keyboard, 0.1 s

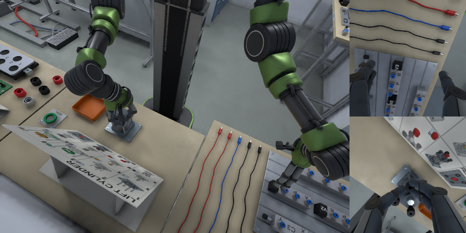R -131 587 376, -1 100 0, -93 -1 -36, 7, tips 0 -13 145, 12 12 148, -12 12 148. L 436 588 223, 0 100 0, 36 0 93, 126, tips 0 75 145, 12 -74 147, -12 -74 147. Base. Camera 726, 9 82 56, 99 -10 0

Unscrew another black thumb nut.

R> r1 e13 z2 index 0 -2 -2 middle 0 -1 -1
